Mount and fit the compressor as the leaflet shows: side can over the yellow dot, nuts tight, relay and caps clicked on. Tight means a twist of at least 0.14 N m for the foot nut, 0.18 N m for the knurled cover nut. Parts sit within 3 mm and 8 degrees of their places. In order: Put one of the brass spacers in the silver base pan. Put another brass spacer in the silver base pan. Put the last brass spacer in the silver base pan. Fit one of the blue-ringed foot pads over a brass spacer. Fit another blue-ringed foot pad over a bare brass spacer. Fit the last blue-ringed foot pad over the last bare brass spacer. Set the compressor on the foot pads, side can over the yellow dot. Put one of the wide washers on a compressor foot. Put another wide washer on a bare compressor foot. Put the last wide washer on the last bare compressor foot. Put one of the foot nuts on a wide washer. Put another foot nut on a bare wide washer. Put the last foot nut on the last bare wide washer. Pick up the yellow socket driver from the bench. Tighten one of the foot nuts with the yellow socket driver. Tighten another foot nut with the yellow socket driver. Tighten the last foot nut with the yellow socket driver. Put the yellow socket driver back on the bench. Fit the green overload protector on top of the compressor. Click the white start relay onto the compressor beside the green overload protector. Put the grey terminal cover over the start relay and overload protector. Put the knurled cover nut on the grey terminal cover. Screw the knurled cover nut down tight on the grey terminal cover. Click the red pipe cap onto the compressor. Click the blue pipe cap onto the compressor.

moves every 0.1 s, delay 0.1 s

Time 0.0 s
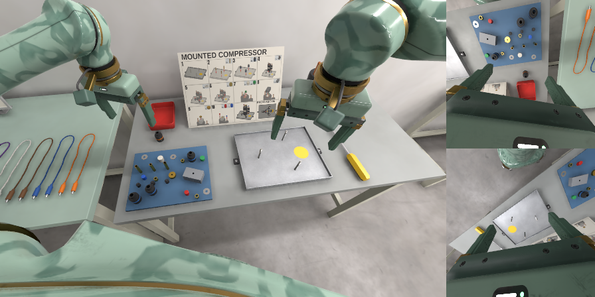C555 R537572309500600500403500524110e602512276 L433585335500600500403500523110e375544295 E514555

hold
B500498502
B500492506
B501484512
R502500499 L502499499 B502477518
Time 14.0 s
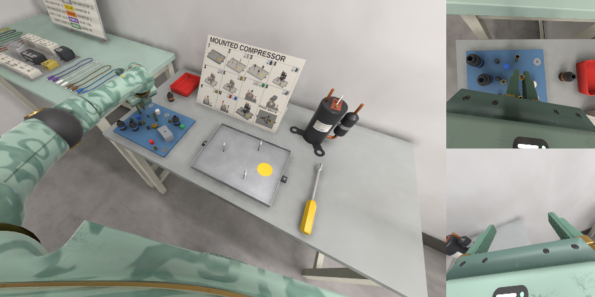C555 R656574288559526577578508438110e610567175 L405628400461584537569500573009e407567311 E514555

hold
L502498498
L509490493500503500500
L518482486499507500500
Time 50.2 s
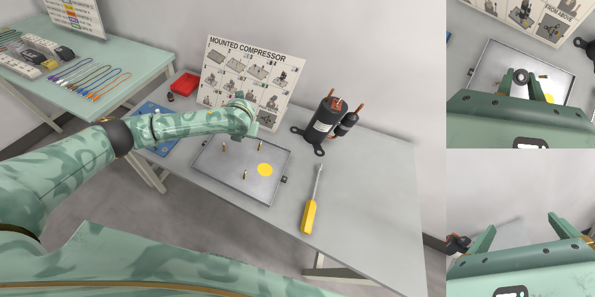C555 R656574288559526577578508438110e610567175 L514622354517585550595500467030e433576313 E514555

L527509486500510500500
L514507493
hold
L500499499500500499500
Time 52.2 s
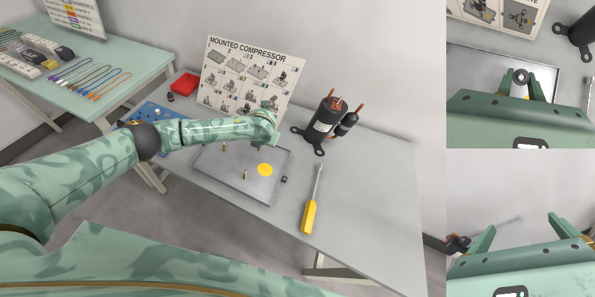C555 R656574288559526577578508438110e610567175 L531630353524585547589500454030e448577311 E514555

L500506499
hold
hold
L499499500
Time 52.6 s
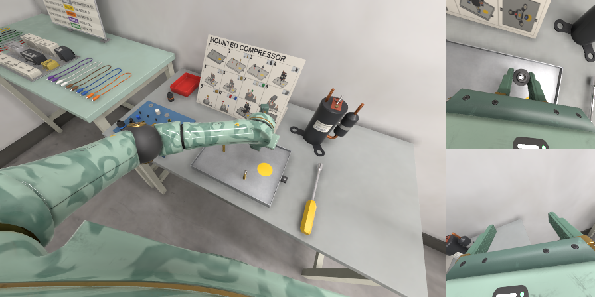C555 R656574288559526577578508438110e610567175 L531633353524585547589500454030e448578311 E514555

L499501500
L500509500
L500519500
L500523500
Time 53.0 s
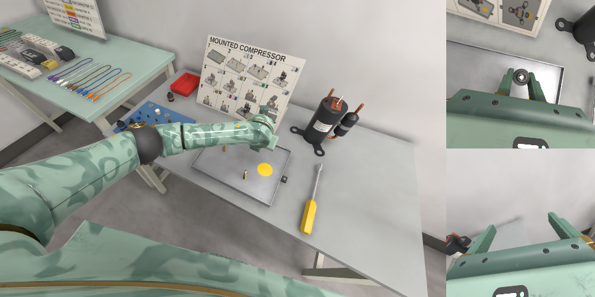C555 R656574288559526577578508438110e610567175 L531636353524585547589500454030e448578310 E514555

L500521500
L500512499
L500504499
hold
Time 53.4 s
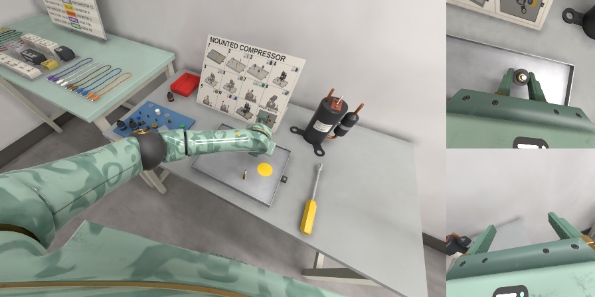C555 R656574288559526577578508438110e610567175 L531643353524585547589500454030e450580308 E514555

hold
L499499500500500500518
hold
hold
L500500500
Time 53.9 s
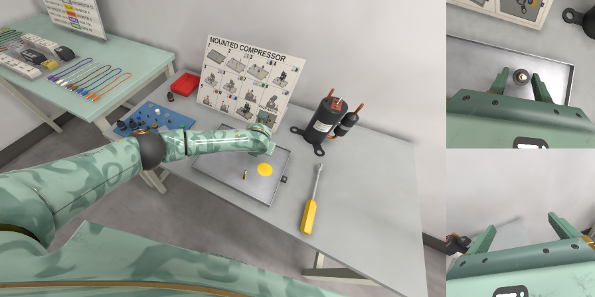C555 R656574288559526577578508438110e610567175 L531643353524585547589500454048e450580308 E514555

L500493500
L500481499
L499472500
L499469500
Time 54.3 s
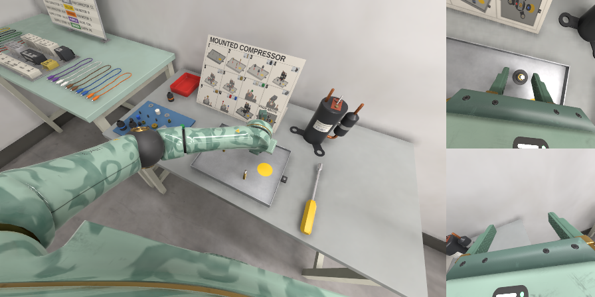C555 R656574288559526577578508438110e610567175 L531638353524585547589500454048e449580309 E514555

L496468501500499500500
L490470501500497500500
L476475505500492500500
L459484509500486500500
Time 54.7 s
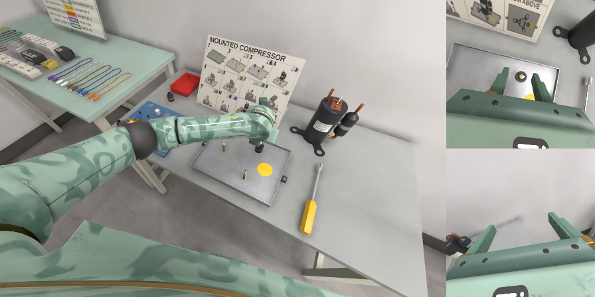C555 R656574288559526577578508438110e609567175 L528625354523585548590500456048e445576312 E514555

L447492511500483500500
L443498512499481500500
L443500512499481500500
L443502512500480501500
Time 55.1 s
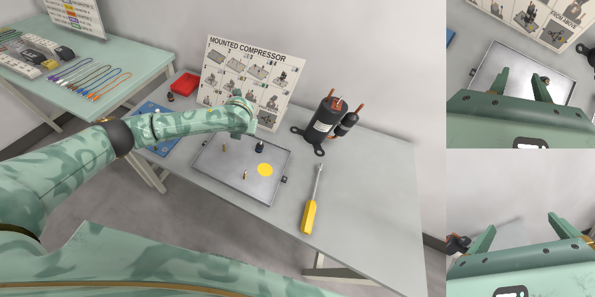C555 R656574288559526577578508438110e610567175 L507621359511585552598499480048e432576313 E514555

L443503512500480501500
L442502512500481500500
L442502511500481500500
L443502511500481500500
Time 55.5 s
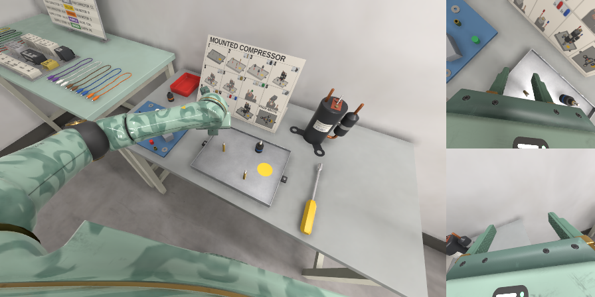C555 R656574288559526577578508438110e610567175 L483622363497585553600499507048e418575311 E514555

L443502511499481501500
L443502511499481501500
L443502511500481500500
L443502510500481500500
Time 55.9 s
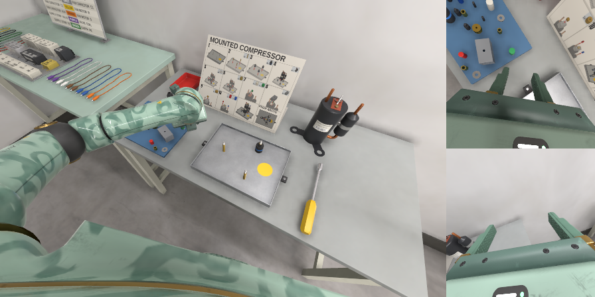C555 R656574288559526577578508438110e610567175 L459623368482585550594500534048e406573307 E514555

L444501510500481500500
L444501510500481501500
L444501510500481501500
L444501510500481500500
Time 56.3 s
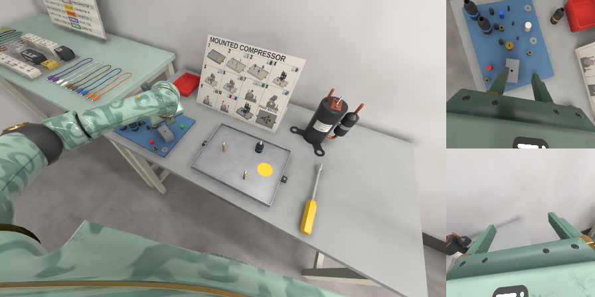C555 R656574288559526577578508438110e610567175 L435624372469585543581500558048e397571304 E514555

L445501510500481500500
L444501509500481500500
L444501509500481500500
L445502509500481500500
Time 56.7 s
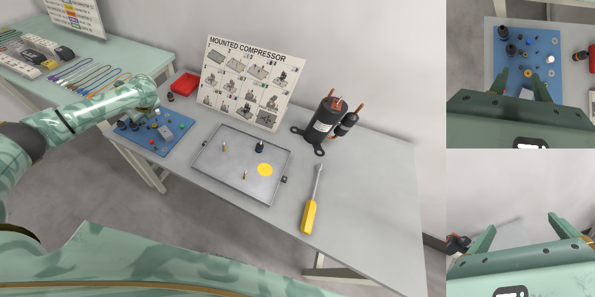C555 R656574288559526577578508438110e610567175 L411624376459585533562500579048e391567302 E514555

L445502510500482500500
L447504509500482500500
L453507508500484501500
L465510507501488501500
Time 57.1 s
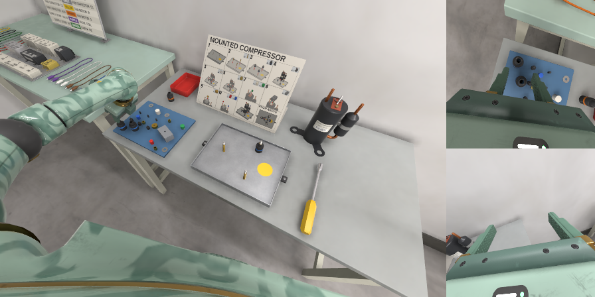C555 R656574288559526577578508438110e610567175 L389626380452585520539500592048e390566302 E514555

L479509504501493501500
L491504502
hold
hold
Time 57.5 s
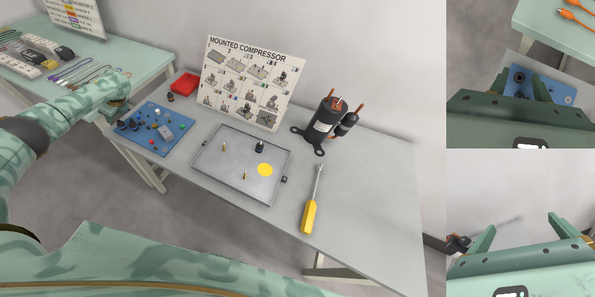C555 R656574288559526577578508438110e610567175 L381629381449585516530500595048e393566304 E514555

L501500500
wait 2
L501500500
hold
L500500500
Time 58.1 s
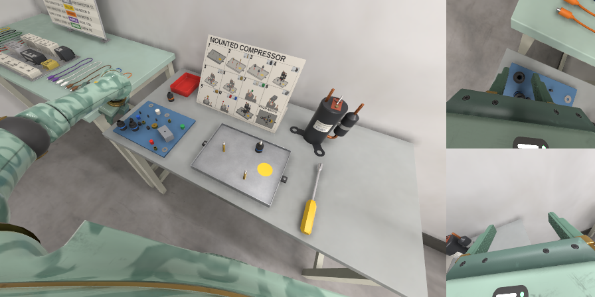C555 R656574288559526577578508438110e610567175 L381629381449585516530500595048e393566304 E514555

hold
hold
L501511501500500499495
L501523501
L501529501
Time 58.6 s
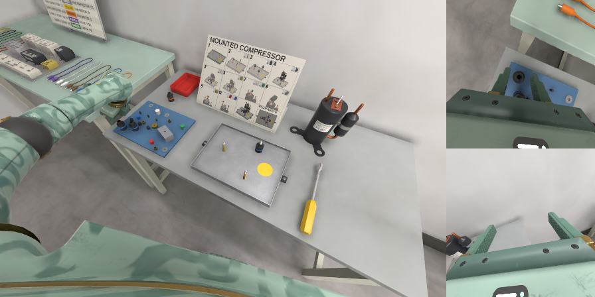C555 R656574288559526577578508438110e610567175 L381633382450585516530500595043e394567304 E514555

L500526500
L500519499
L500512499
L500505500
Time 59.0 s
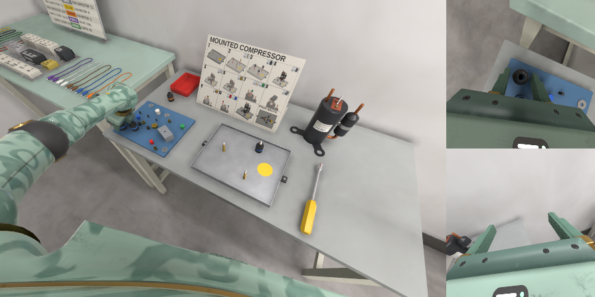C555 R656574288559526577578508438110e610567175 L381642382450585516530500595043e400570306 E514555

hold
hold
L500500500500500500460
L500500500500500500460
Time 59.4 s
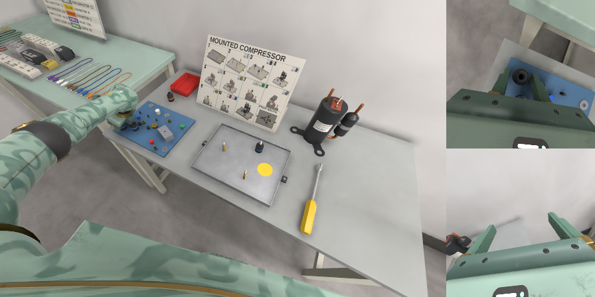C555 R656574288559526577578508438110e610567175 L381643382450585516531500595042e400571306 E514555

L500500500500500500470
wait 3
L500497499
L500486499
L500473500
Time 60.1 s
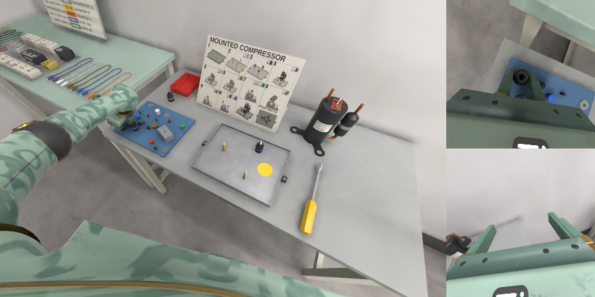C555 R656574288559526577578508438110e610567175 L381643382450585516530500595029e400571306 E514555

L499468500
L499470500
L500482499e492491500
L500493500
